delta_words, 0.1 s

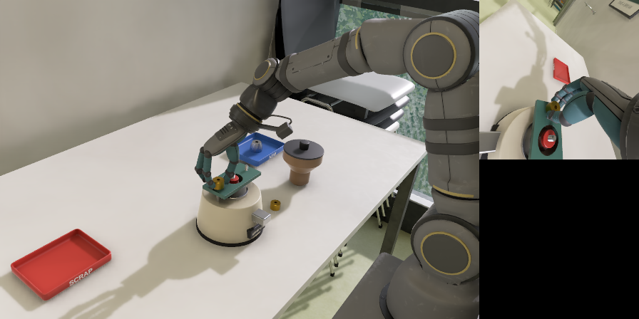R -13 460 712, 1 100 0, -93 1 -36, 15, tips 14 25 104, 20 53 106, 5 52 105. Base. Camera 1334, 3 50 87, 100 -6 0

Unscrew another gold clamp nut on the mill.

R left 1 up 1 near 1 ccw 33 close 15t503519494i498488496m501492496 B500500500
